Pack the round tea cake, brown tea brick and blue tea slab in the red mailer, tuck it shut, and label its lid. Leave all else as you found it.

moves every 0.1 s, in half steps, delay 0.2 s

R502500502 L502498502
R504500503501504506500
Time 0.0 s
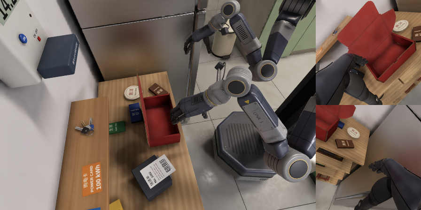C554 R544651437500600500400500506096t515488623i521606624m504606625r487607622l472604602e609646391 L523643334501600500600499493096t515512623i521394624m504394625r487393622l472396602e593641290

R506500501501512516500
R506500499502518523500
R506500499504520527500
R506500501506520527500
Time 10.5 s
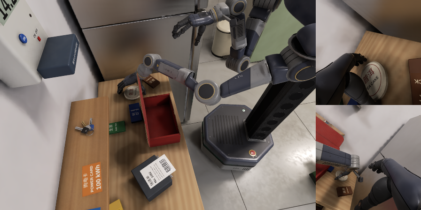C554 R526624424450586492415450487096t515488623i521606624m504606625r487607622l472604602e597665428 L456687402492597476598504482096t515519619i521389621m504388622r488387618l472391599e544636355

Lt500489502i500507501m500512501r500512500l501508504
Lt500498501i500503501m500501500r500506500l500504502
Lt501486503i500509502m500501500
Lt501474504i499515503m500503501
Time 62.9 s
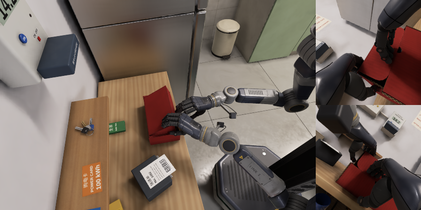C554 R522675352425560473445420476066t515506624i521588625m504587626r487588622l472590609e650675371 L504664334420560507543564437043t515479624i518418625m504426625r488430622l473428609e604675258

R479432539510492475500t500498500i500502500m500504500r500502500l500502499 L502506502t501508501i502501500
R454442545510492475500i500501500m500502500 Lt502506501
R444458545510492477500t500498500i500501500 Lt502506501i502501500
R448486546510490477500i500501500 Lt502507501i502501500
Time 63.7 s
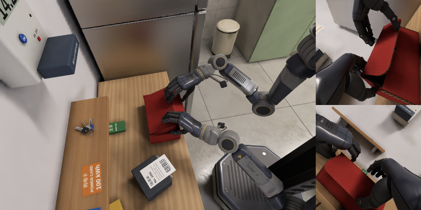C554 R512661368451584475428445458073t516502624i521590625m504591626r487591622l472592608e612675368 L505664335421561506541560431046t514482624i522421625m504421625r488420622l473418609e602674257

R509532506503496496500l500499501 L509486483520488501500i499499500
R512532504i500498500 L509478481526484504500t500501500i498499500
R510530504502498498500i499497500l500501500 L510476479530482505500t498496500i499501500m500502500r500501500l500501500
R508526501m500498499 L523478469532484503500t498495500i499502500m500501500
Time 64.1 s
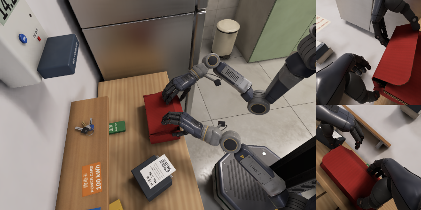C554 R512668371457587476427451453074t515503624i521593625m504591626r487591622l472592608e610674369 L505662334420560507545567441060t517494624i522419625m504419625r488419622l472417609e606676258

R506520501500498498500t501500500i499497501 L537482458532486501500t499490500i500505500m500502500r500506500l500506500
R504516499501498496500i500496501 L534488451527482496500t500494500i500505500m500505500r500505500l500505500
R502510498t501498500i500497501r500502500l500503499 L520494453519476493500t500493500i500507500m500508500r500507500l500506500
R499494504506496491500i500495501 L500502464513470494500t500489500m500511500r500505500l500505500
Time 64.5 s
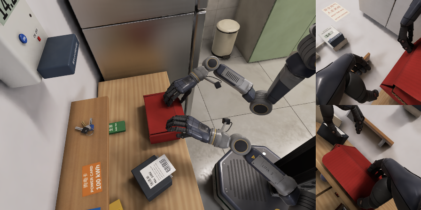C554 R513673372457587475428451451077t515503624i521594625m504595625r487591622l473591608e613675369 L511657326418556511550580467050t515487624i521422625m504420625r488422622l472420609e622677261

R496474510509492485500t500499500m501494501l500502499 L486510473507466497500t500489500i500505500m500505500r500505500l500505500
R489460520511490486500i500494501m501495501e429474511 L485514479504464501500t500491500i500505500m500505500r500505500l500505500
R485456528510488487500t500503500m500497500r500499500l500498501 L491514480506462503500t500497500i500505500m500503500r500505500l500505500
R478458537510486489500t500504500i501500500m500499500r500494500l500495502 L493518479505462505500t500501500i500501500m500501500
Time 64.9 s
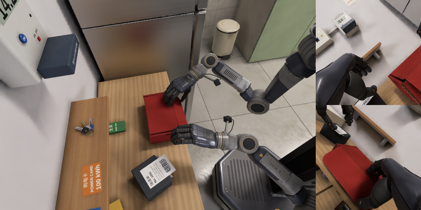C554 R513671373463590477427456448075t515502624i521591626m504591625r487592622l473594608e607673370 L511658318419558500558580485033t515477624i521428625m504430625r488428622l472426609e620677261

R468464547508484489500t500509501i500499500m500498500r500498500l500498501 L495522479505464507500t500494499i500503499m500502499
R476478535505490493500t500510500i500498499m500498500 L497524479505464509500t499500500i500501500m500501500
R492490513502496498500t499499500i500500499m500501500 L498524477505464509500t500493498i500505499m500503499
L500524476503464509500t501487496i500508498m500504499
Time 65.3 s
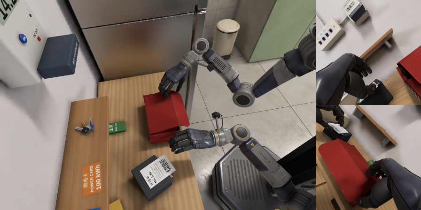C554 R507663382474594480429467437068t516506625i521589626m504588625r487589622l473590609e590664376 L509662313420556479556583505027t515474624i521432625m504432625r488433622l472431609e610676262

L500526474502464511500t500499500i500499500m501500500
Rt500497500 L500522478502468511500t500506502i500497501m500499501
L501518482501474506500t499509503m500498501
L502510488499484504500
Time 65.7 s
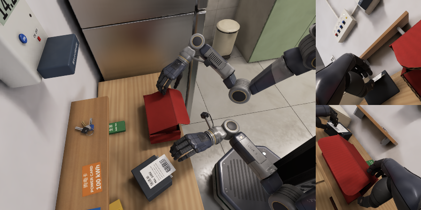C554 R506661383475595481430468436069t515505625i521589625m504589625r487590622l473591609e588662377 L509668307424550459545587521012t516464622i521439624m504436624r488433622l472431609e601674266

L503502494
L503500496
hold
hold
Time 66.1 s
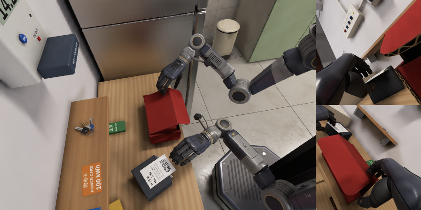C554 R506662383475595480430468436070t515504625i521589625m504589625r487590622l473591609e588663377 L509670304428547449538588527024t515473625i521434625m504434625r488433622l472431609e597673269

hold
hold
R501498496
hold
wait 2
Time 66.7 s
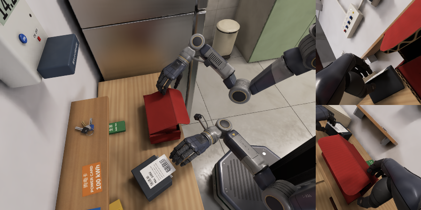C554 R506662383475595480430468436070t515504625i521589625m504589625r487590622l473591609e588663377 L509670304428547449539588526024t515473625i521434625m504434625r488433622l472431609e597673269

R516474501495500505500 L499490506501510496500t500506500i500494500m500494500r500494500l500494500
R532454501490502513500t500499500i500499500r500499500 L496482513499522492500t500504500i500496500m500496500r500497500l500497500
R546466493485504520500t500504500i500497500m500498500 L495476517499528492500t500511500i500489500m500489500r500489500l500489500
R554488483480506525500t500502500i500499500m500499500r500498500l500499500 L495474519497532491500t500509500
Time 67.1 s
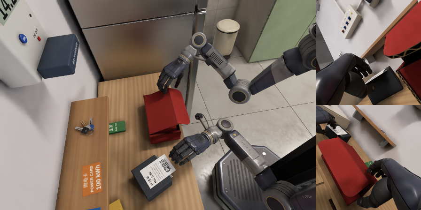C554 R508658383472593478431465437070t515504625i521589625m504589625r487590622l473591609e588663377 L509669305426549453542587524029t515475625i521431625m504431625r488430622l472428609e598673268

R556498481479508527500t500505500i500496500m500498500 L495472519498534489500i500493500m500493500
R554500479479508527500t500501500i500499500r500498500l500498500 L497474520497536491500
R547506475479506527500t500504500i500497500m500498500 L497474518495536493500
R539512472479506527500t500501500i500499500m500498500r500498500l500498501 L499476518495534493500
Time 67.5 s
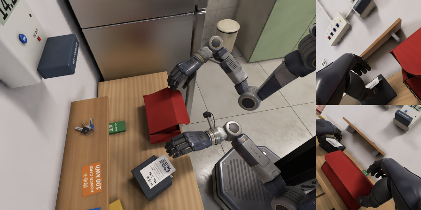C554 R519655380454582467437443447065t515507625i521586625m504588625r487588622l473590609e600670373 L507664311421554472554584511048t515484625i521422625m504422625r488421622l472419609e604675264

R530520468479504529500t500505500i500496500 L499478518497534495500
R522526465479502529500t500501500i500499500m500497500r500497500l500497500 L501480516496536497500
R518530464479502529500t500505500i500497500m500498500 L503482517496536499500
R518530464479502529500t500500499i500500501m500498500r500497500 L505484517496534501500
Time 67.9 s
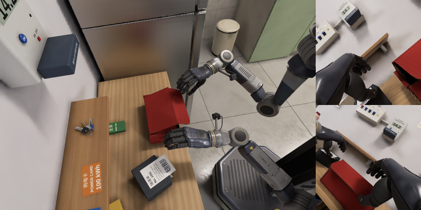C554 R526657373436564457450423460059t515510625i521583625m504586625r487586622l473588609e622677367 L506659316419558491558581493049t515485625i521422625m504421625r488421622l472419609e612677262

R515526470482502525500 L506488515495530503500
R512520478487502518500t500498500 L504492511497522504500
R506510487494502511500i500500499 L503494505500512502500
R503502494497500504500i500500499
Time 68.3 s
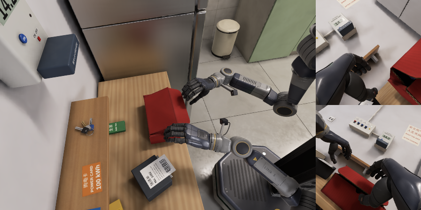C554 R529663366425544451465410473057t515512624i521583626m504584625r487583622l473586609e640677367 L507656320418557509554581476049t515485625i521422625m504421625r488421622l472419609e618677261

L502500500
hold
R498498500
R478504496
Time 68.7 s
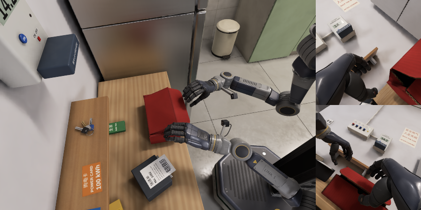C554 R529664365423541450468409475058t515511625i521583625m504583625r487583622l473586609e643676368 L507656321419557512553581474049t515485625i521422625m504421625r488421622l472419609e619677261

R461510493502500500500
R457502491
R463490492
R475480494
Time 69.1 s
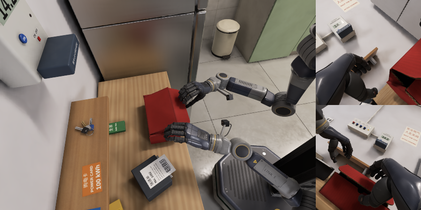C554 R523665364423541450468409474058t515511625i521583625m504583625r487583622l473586609e638677367 L507656321419557512553581474049t515485625i521422625m504421625r488421622l472419609e619677261

R486472498
R496464499
R500458500
R496452499
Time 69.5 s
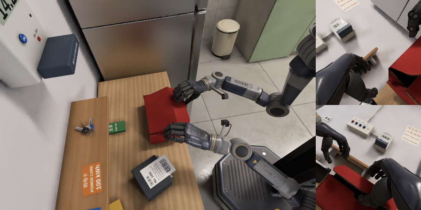C554 R518660363423541450468409474058t515511625i521583625m504583625r487583622l473586609e632677367 L507656321418557512553581474049t515485625i521422625m504421625r488421622l472419609e619677261

R490446496
R483440495
R477440494
R480450497
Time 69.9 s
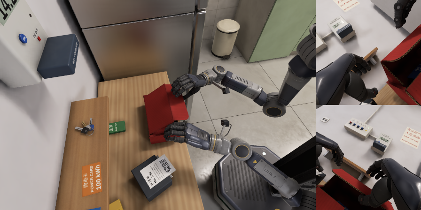C554 R516649363423541451468409474058t515510625i521583625m504583625r487583622l473586609e628677367 L507656321418557512553581474049t515485625i521422625m504421625r488421622l472419609e619677261

R488464498
R504484501
R522502502
R542518505
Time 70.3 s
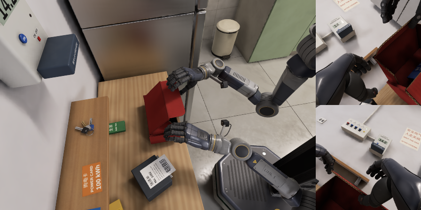C554 R512640362423541451468409474058t515510625i521583625m504583625r487583622l473586609e619676367 L507656321419557512553581474049t515485625i521422625m504421625r488421622l472419609e619677261

R549524508
R534516506
hold
hold
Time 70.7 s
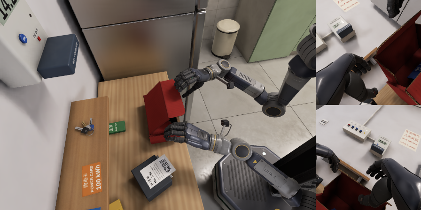C554 R520644364423541451468409474058t515510625i521583625m504583625r487583622l473586609e627677367 L507656321418557512553581474049t515485625i521422625m504421625r488421622l472419609e619677261

R500500498
R502500498t500499500i500501500m500501500r500502500l500501500 L497498504
R505506497500504498500 L480500523
R503512492503508494500t500498500i500502500m500502500r500503500l500502500 L462504544500502500500e422490493
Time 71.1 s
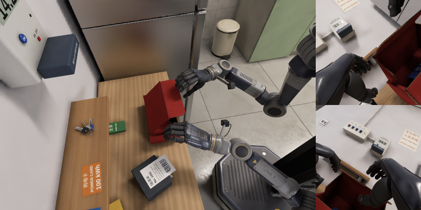C554 R520644364423541451468409474058t515510625i521583625m504583625r487583622l473586609e629677367 L507656321419557512553581475049t515485625i521422625m504421625r488421622l472419609e619677261

R504514488503510492500l500501500 L464504545e426488496
R506512489503510494500t500498500i500502500m500502500l500501500 L476506533
R508512489505508495500 L496510524
R508512489503508494500t500498500i500502500r500501500l500499501 L508514515
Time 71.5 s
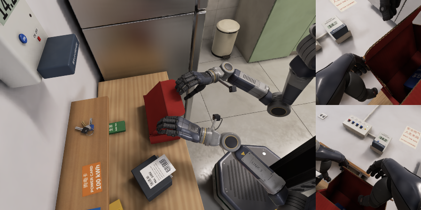C554 R521647362422545456462411475061t515509625i521585625m504585625r487586622l473588609e633677367 L499657329419557512553581474049t515485625i521422625m504421625r488421622l472419609e606676260

R508512489503506496500l500500501 L514516511
R508514489503506496500m500501500r500501500 L515516507
R508514487503506494500l500501500 L513514504
R510514487503506494500 L510512504
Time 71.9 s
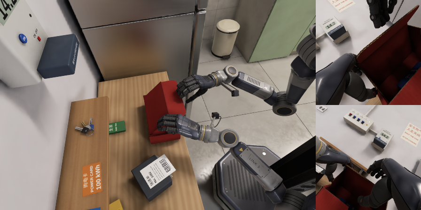C554 R522650360422549461458413475064t515507625i521587625m504586625r487587622l472588609e639677368 L501660332419557512552581474049t515485625i521421625m504421625r488421622l472419609e604675261

R512514488503504496500 L508512503
R512512488500504498500 L506510503
R507508493500502498500l500501500 L504508503t502502500i500502500
Lt503504500
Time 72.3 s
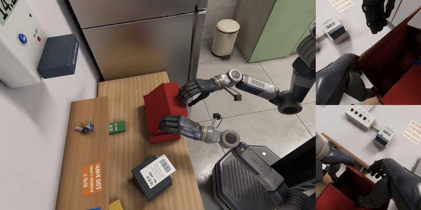C554 R524654358422552465454415475065t515507625i521587625m504587625r487587622l472589609e644676369 L502662333418556512552581474047t513482624i521420625m504421625r488421622l472419609e607676261

Lt503505500i500503500
Lt504506501
Lt504507501i500504500
Lt504508501
R504506499 Lt505509501
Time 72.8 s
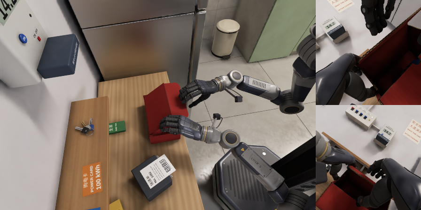C554 R525654357422553466453415475065t515507625i521587625m504587625r487587622l472589609e646676370 L502663333418556512552581474045t513481624i521420625m504421625r488421622l472419609e607676261

R509518495503502496500 L502506502
R509526493503502494500 Lt505510501i501504500
R507526493
R501530494500502498500 Lt506511500
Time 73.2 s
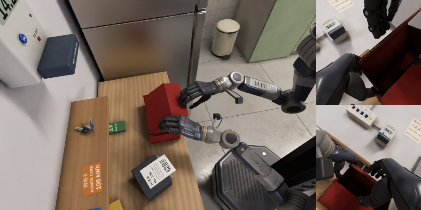C554 R526658356423555467451417475065t515507625i521587625m504587625r487587622l473589609e648675370 L502663333418556512552581474045t514481624i521421625m504421625r488421622l472419609e607676261

R491534494 Lt506512500
R485534493
R481528495 Lt506513501i499501500
R477524494 Li499500500
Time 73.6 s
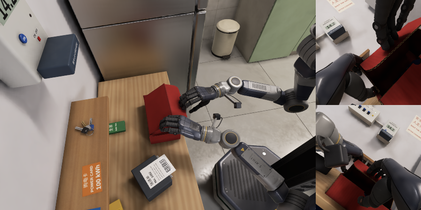C554 R524665355423556468450417475065t515507625i521587625m504587625r487587622l473589609e649675371 L502663333418556512552581474044t514482624i522424626m504421625r488421622l472419609e607676261

R477520494 Lt506514501
R477516494m499501501 Lt507514500i500499500
R477514494 Lt507515500i500498500
R481510495r500501500
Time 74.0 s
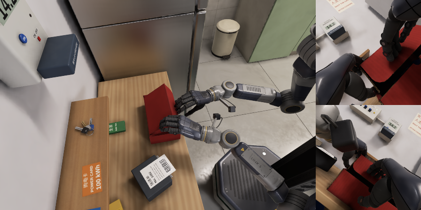C554 R520669354423555468450417475065t515507625i521587625m504587625r487587622l473589609e646676370 L502662333418556512552581474045t514482624i521424626m504421625r488421622l472419609e607676261

Lt507516500
R496502499
Rr501501500 Lt507517500
Rm501500500
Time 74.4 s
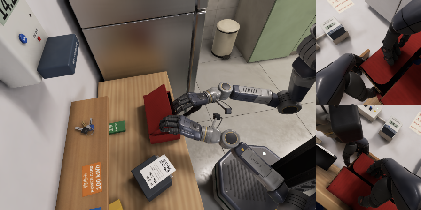C554 R517671354423555468450417475065t515507625i521587625m503587626r487588622l473589609e643677370 L502662333418556512552581474046t515483624i521422626m504421625r488421622l472419609e607676261

Rm501500499 Lt507517500
R502506500500498498500 L503510507496502499500t507518500
R504516501 L505510509484508499500
R506520503 L504510511476512498500t507518500
R508518503501498496500r499500500 L504512511474512498500t507519500
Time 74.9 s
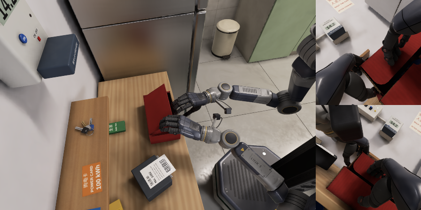C554 R517671354423556468450417475065t515507625i521587625m504587625r488588621l473589609e643677370 L502662333418556512551581472047t515483624i521422626m504421625r488421622l472419609e606676261

R508512501503498494500 L504512511472514497500
R506506501 L504514513470514495500
R508502501501500494500 L504514511470514495500t508519499
R512498504503500492500r499500501 L504516511472514495500
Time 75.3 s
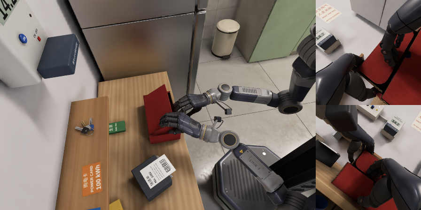C554 R518675354425558468449418473065t515507625i521587625m504587625r488588621l473589609e644676370 L503663335419559507547572449048t515484624i521421626m504421625r488421622l472419609e602675259

R516478513506498491500t500498500i500501501m500501501r499502501l500502499 L505516509478510496500
R522450524507494485500r499504501 Lt502502501i501503500m500502500r500505500l500505500
R507434534510492479500t500498500i500502500m500502500l500503499 L504514503t501490499i501507499m500504499
R471430538512494478500r501501499 Lt501481498i501511499m500505499
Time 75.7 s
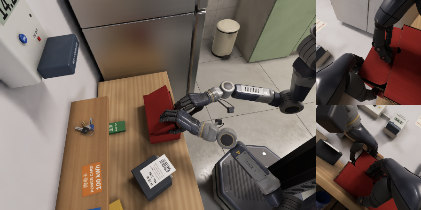C554 R522672356429563469444423470067t515506625i521588626m504588625r487588622l473588609e644676369 L503663337420560503543561434050t515486624i520421626m504421625r488421622l472419609e598673257

R447444540510494477500t500498500i500502500m500502500r501501499l499504499 Lt503484497m500504499
R442466543510492477500e354482486 Lt503489499i500511499m500504500r500505500l500504500
R450492542511488480500t500498500i500501500l500502499 Lt501497499i500508499m500504500r500506500l500506500
R459514538511488482500r500501500 Lt500501500i500506499m500502500
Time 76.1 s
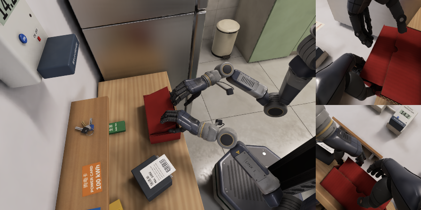C554 R516660363441575471435434462070t515505625i521589625m504590625r488590621l473591609e624677367 L503665337421561503544560434037t515476624i521424625m504426624r488426622l472424609e598673257

R472528532511490486500 L500498498502498500500i500503500m500499500r500499500l500501500
R489532518508492491500 L501494496506496499500t500498500i500499500r500496500l500496500
R503532509505496495500 L503488492512492500500t501498500i500497500m500497500r500494500l500494500
R511532506503498496500l499503499 L506482489518490503500t501500500i500496500m500496500r500495500l500494500
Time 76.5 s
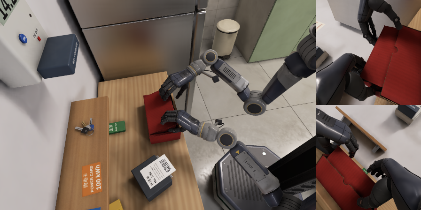C554 R507663372454585473430447452072t515503625i521590626m504591626r488591621l473590609e603672367 L503664337421561504544561434037t515479624i520425625m504429624r488431622l472429609e599673258

R512534504502498498500 L509478485521486506500t501501500i500495500m500495500r500495500l500494500
R508534503502496498500 L511476484525482506500t501504500i500495500m500494500r500493500l500494500
R506528501i500497501 L518478477530482505500i500499500m500497500r500495500
R506518501502498498500i500497500 L530480466530484503500t500504500m500498500
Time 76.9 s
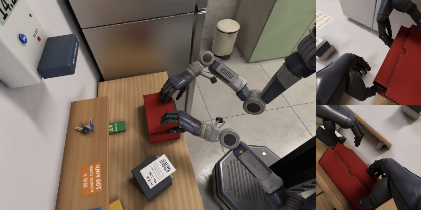C554 R508670374458587473431450448074t515503625i521592625m504591626r488591621l473591608e605672368 L504661334419559505548571449043t516480624i520421625m504424625r488423622l473421609e605675260

R504510499 L537484458528484501500t499499500i501505500m500504501r500504500l500504500
R502504498500500498500 L538492452525482498500i501505500r500505500l500504500
R500492502503498494500t500499500i500499500m499499499r500502500l500502499 L524502453519476497500t500495500i500510500m500509500r500510500l500510500
R496470510508494489500 L504510464512468498500i500505500m500505500r500505500l500504500
